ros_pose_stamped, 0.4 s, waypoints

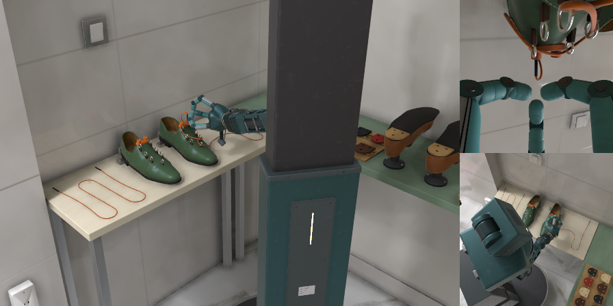R 454 237 147, 65 76 -2, -65 57 51, 13, tips 0 -15 136, 13 7 136, -12 7 137. Base. Camera -1230 386 934, 86 -14 -49, -17 -99 -1
pose: {position: {x: 0.4537, y: 0.2369, z: 0.1474}, orientation: {x: -0.118, y: 0.704, z: 0.450, w: 0.536}}
gripper: {position: 0.0129}
thumb: {thumb_x: 0.0000, thumb_y: -0.0152, thumb_z: 0.1364}
index: {index_x: 0.0127, index_y: 0.0074, index_z: 0.1363}
middle: {middle_x: -0.0123, middle_y: 0.0071, middle_z: 0.1367}
base: {forward: 0.0000, left: 0.0000, turn_left: 0.000}

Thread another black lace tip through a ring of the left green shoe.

pose: {position: {x: 0.4613, y: 0.2278, z: 0.1573}, orientation: {x: -0.062, y: 0.706, z: 0.434, w: 0.556}}
gripper: {position: 0.0130}
thumb: {thumb_x: 0.0000, thumb_y: -0.0146, thumb_z: 0.1367}
index: {index_x: 0.0136, index_y: 0.0074, index_z: 0.1366}
middle: {middle_x: -0.0127, middle_y: 0.0069, middle_z: 0.1366}
